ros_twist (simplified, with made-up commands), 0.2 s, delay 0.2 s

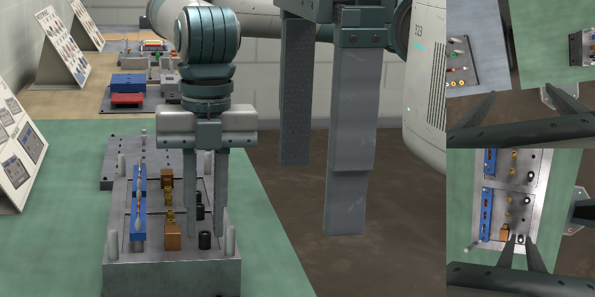R 491 132 76, 0 0 -100, -100 1 0, 25. L 446 504 278, 0 0 -100, 0 -100 0, 128. Base. Camera 570 937 435, -12 -95 -29, -99 12 1

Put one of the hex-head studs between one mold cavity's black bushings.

right_twist: {linear: {x: 0.027, y: -0.210, z: 0.018}, angular: {x: 0.00, y: 0.02, z: 0.18}}
right_gripper: {position: 0.025}
left_twist: {linear: {x: -0.001, y: 0.002, z: 0.000}, angular: {x: 0.00, y: 0.00, z: 0.00}}
left_gripper: {position: 0.128}
cmd_vel: {linear: {x: 0.000, y: 0.000}, angular: {z: 0.00}}
